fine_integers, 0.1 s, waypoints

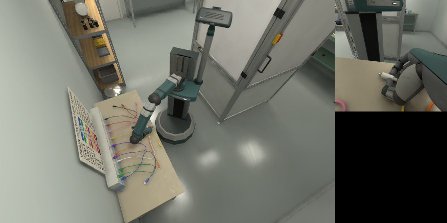R 473 -154 -3, -56 -34 -76, -57 82 5, 1, tips 19 34 105, 19 58 108, 6 44 67. Base. Camera 1023 223 1283, -51 -17 -84, -32 95 1
47273,-15390,-311,7513,-23237,2113,127,1871,3431,10535,1883,5754,10775,635,4362,6717,0,0,0

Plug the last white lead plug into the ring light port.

47280,-15384,135,7528,-23219,2109,0,1873,4229,10192,2036,4799,10288,635,4361,6426,4,0,0
